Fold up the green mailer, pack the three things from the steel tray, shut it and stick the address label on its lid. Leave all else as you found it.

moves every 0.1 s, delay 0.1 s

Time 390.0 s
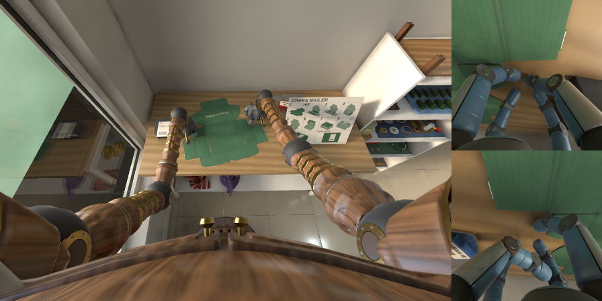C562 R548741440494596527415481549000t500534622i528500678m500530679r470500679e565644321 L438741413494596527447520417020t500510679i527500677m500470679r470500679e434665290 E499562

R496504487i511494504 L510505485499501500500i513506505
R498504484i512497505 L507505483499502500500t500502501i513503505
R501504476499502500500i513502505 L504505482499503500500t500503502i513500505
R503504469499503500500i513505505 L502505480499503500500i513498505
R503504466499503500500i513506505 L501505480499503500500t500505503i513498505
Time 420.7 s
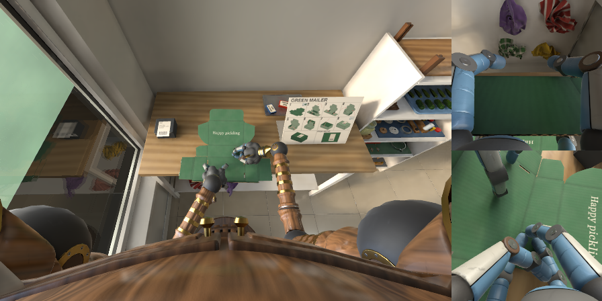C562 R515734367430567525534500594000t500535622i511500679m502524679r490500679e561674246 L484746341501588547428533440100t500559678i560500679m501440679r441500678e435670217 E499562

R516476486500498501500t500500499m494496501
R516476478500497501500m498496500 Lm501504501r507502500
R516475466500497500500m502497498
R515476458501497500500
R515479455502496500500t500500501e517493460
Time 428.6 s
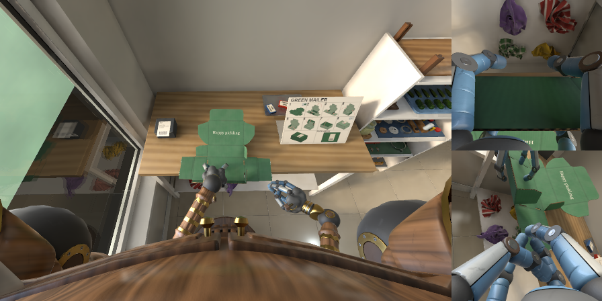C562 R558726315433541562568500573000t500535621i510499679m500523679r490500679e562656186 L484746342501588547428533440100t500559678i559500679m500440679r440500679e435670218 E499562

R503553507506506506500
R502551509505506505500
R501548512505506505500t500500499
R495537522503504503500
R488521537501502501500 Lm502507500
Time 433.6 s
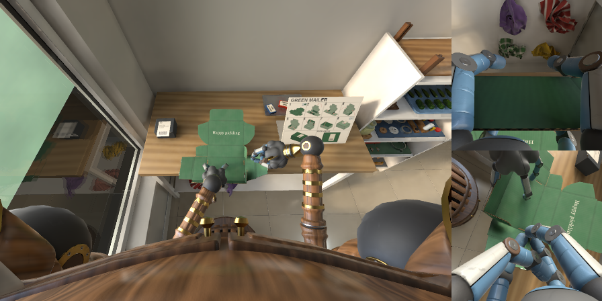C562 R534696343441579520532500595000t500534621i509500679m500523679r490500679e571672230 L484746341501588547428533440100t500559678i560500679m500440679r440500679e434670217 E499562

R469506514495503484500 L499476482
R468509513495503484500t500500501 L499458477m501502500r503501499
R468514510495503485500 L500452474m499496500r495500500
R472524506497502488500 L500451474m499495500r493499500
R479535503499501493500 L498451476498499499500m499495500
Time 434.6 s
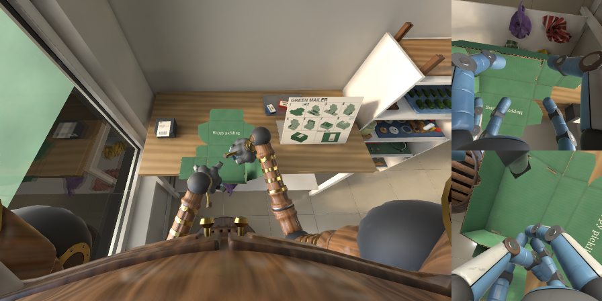C562 R513713351472595512538500592000t500535621i509500679m500523679r490500679e561674247 L479714327509592539440536429099t500559678i560500679m500440679r441500679e434665204 E499562

R493525499t500500501 L481495508494489486500
R491534499 L480496508494489486500
R491536499 L480495509494489487500
R492536499 L481495509494489487500
R492536499 L481496508494489487500
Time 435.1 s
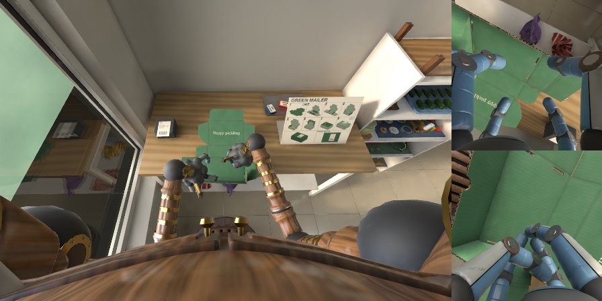C562 R510727351472595511538500593000t500535622i509500679m500523679r490500679e562674245 L469711332525592531467538414099t500559678i560500679m500440679r441500679e440667209 E499562

R494529498t500500499 L481496508494489487500
R498519498 L481496508494489487500
R500512499 L481496508494490486500
R501510499 L481495509494490486500
R501508499500500500500t500500501 L481496509494489487500
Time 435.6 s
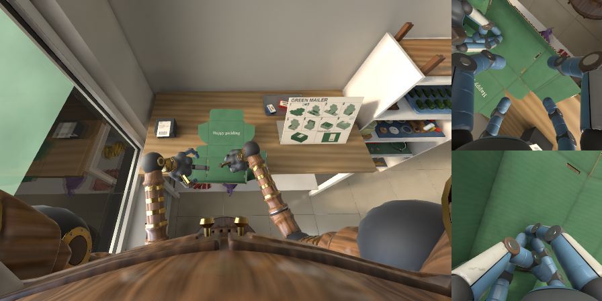C562 R507741351472595512538500592000t500535621i509500679m500523679r491500679e562674245 L459708337543586527496532405099t500559678i560500679m500440679r441500679e443670217 E499562

Rr497501501 L481496509494489487500
Rr494503503 L481496508494489487500
Rm497503502r491505504 L481496509494489487500
Rm496503503r488506505 L482496509494489487500
Rt500500499m495503503r487507506 L482496508494489487500
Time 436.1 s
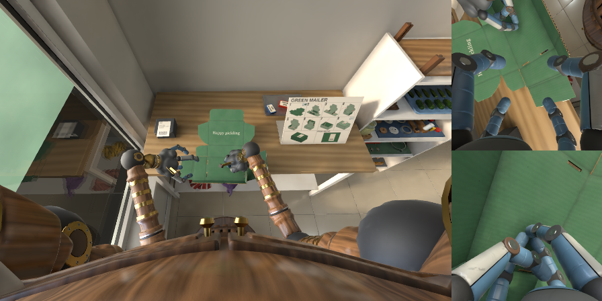C562 R507741351472595512538499592000t500534622i510500679m501521678r493499677e562674245 L449706343558577528523517404099t500559678i560500679m500440679r441500679e443672227 E499562

Rm495503503r488508506 L486497505495492490500
hold
L500499500
hold
hold
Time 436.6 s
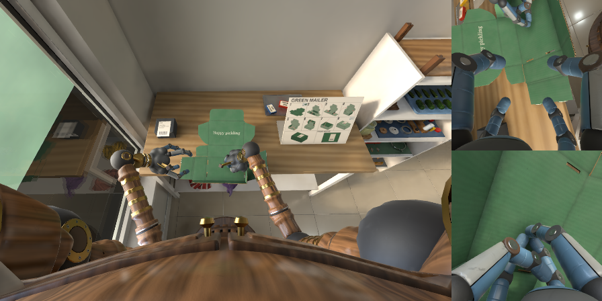C562 R507741351472595513538499592000t500535621i510500679m499522679r491501678e562674245 L444705346565570530536506407099t500559678i560500679m500440679r441500679e442673232 E499562

hold
hold
L502499499
hold
hold
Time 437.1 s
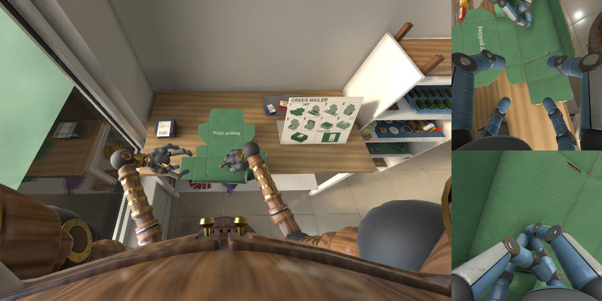C562 R507741352472595513538499592000t500534621i510500679m499522679r491501678e562674245 L444705346565570530536506407099t500559678i560500679m500440679r441500679e442673232 E499562

L500499499
hold
Lt500488501i493500501m500509500r507500501
Lt500493504i495500502r506500502
Lt500490502i494500502m500509500
Lt500485499i493500501m500507500r507500501
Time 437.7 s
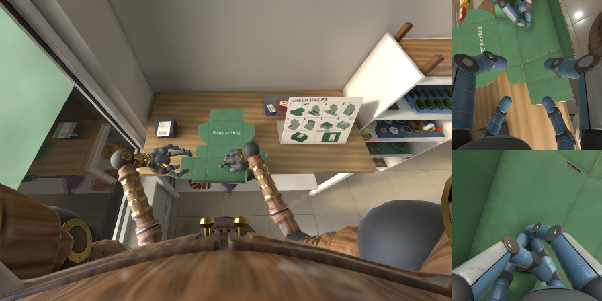C562 R507741352472595513538499592000t500535621i510500679m499521679r491501678e562674245 L444704346565570530536506407086t500552680i556500680m500446679r445500680e442673232 E499562

Lt500477493i492500500m500504500r508500500
Lt500478493i491500500r509500500
Lt500480493i491500500r509500500
Lt500484494i491500499r509500499
Lt500484493i490500498r510500498
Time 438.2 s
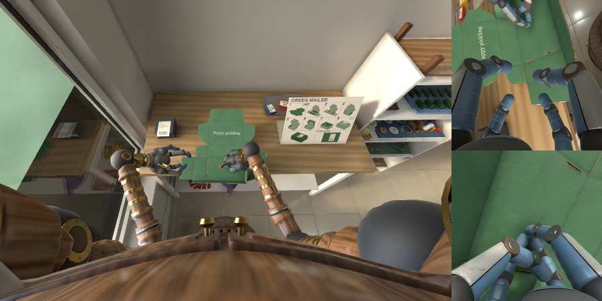C562 R507741352472595513538499592000t500535621i510500679m499521679r491501678e562674245 L444704346565570530536506407053t500525674i546500681m500452679r455500680e442673232 E499562

Lt500485493i492500499
Lt500485492i495500499
Lt500486492r502500500
Lt500486491
Lt500492499i494500501m500506502r506500501
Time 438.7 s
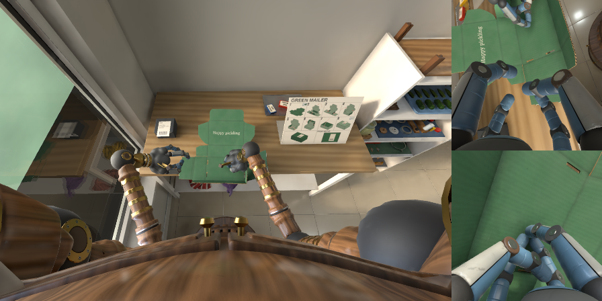C562 R507741352472595513538499592000t500535621i510500679m499521679r491501678e562674245 L444704346565570530536506407028t500500663i535500679m500452679r465500679e442673232 E499562

Lt500491498
Lt500485485i494500500m500506501r506500500
Lt500484485i494500500m500506501r506500500
Lt500485485i494500500m500506501r506500500
Lt500488485i494500500m500506501r506500500
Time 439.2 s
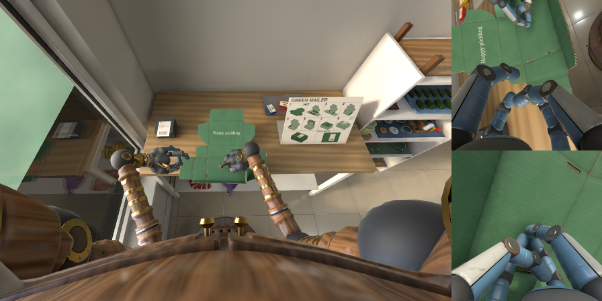C562 R507741352472595513538499592000t500535621i510500679m499521679r491501678e562674245 L444704346565570530536506407001t500479648i529500680m500459681r471500680e442673232 E499562

Li494500500m500507500r506500500
Li494500500m500508499r506500500
Lt500498495i494500500m500509499r506500500
Lt500499495i494500500m500509498r506500500
Lt500499495i494500500m500509498r506500500
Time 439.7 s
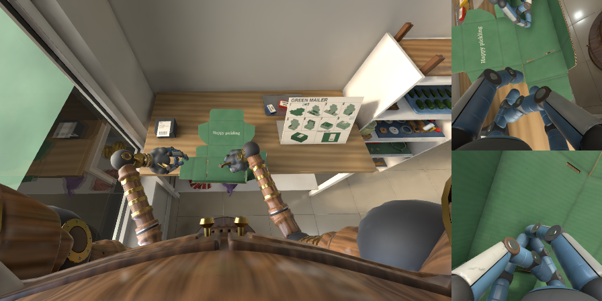C562 R507741352472595513538499592000t500534621i510500679m499521679r491501678e562674245 L444704346565570530536506407000t500467633i520500680m500469681r480500680e442673232 E499562

Lt500499494i494500499m500506498r506500499
Lt500499494i494500499r506500499
L501502504499500499500t500499495i494500499r505500499
L501514520494499494500t500500497
L500526535488499490500
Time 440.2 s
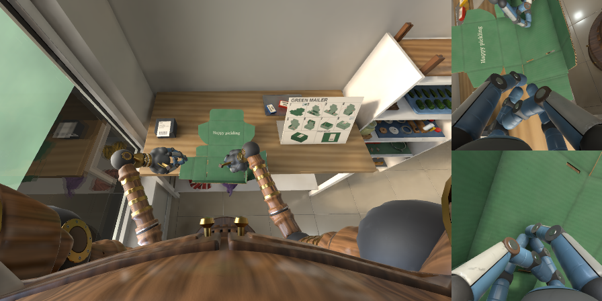C562 R507741352472595513538499592000t500535621i510500679m499522679r491502678e562674245 L444705346565570529536506407000t500466623i512500680m500477679r488500679e442673233 E499562

L500530542486499489500
L500529542486498490500t500500499
L500528539487498491500t500500498
Rm502502499r499496501 L500527537488498491500
Rt500500499m502503499r499494501 L501524534489498492500t500500499
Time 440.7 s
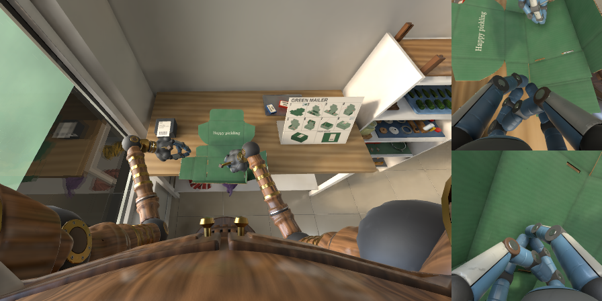C562 R507741351472595512538499592000t500534621i510500679m499521679r491502678e563674244 L445720367578561513535474410000t500466621i509500679m500478679r490500679e431673262 E499562

Rm502504499r498492502 L501522531490498493500t500500501e477487545
Rm500505501r495491503 L502522528491498494500t500500502
Rt500500502m498506504r491492505 L506525525493498496500
Rm496502503r487493506 L516527523495499497500
L519519515497499499500
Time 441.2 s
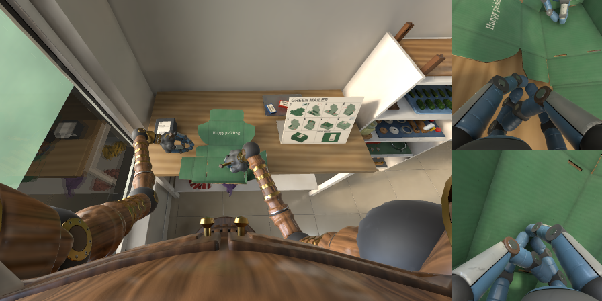C562 R508741351472595512538499592000t500535620i512499680m501522676r495498676e563674244 L448734384586550504531452418000t500466622i509500679m500478679r490500679e420665288 E499562

Rm499499501r492506503 L518508505t500500499
Rm500500502r490510505 L518501499t500500498
Rt500500499r487510506 L518499497
Rt500500498r487509506 L511497493500505501500t500501500
Rm498502503 L501494489499513501500t500500501
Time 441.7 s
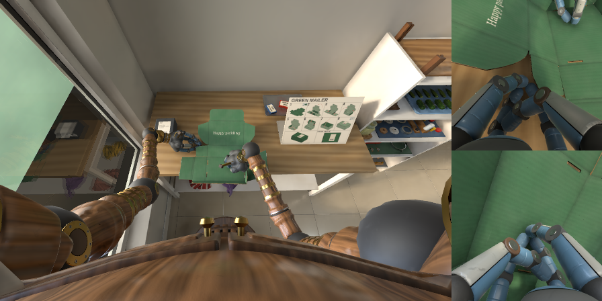C562 R507741351472595513538499592000t500535622i511500679m501520678r492502677e563674244 L457739388587549503531450419000t500466620i509500679m500478679r490500679e422663293 E499562

Rm497504503r488503506 L496491485501515501500
L495490480504512501500i500501499
L499490474509508501500i501502499
Rt500500502m499504501r498496502 L505491468513504501500i502503500
Rm498506501r497494503 L511494466515502501500t500500499i502504500
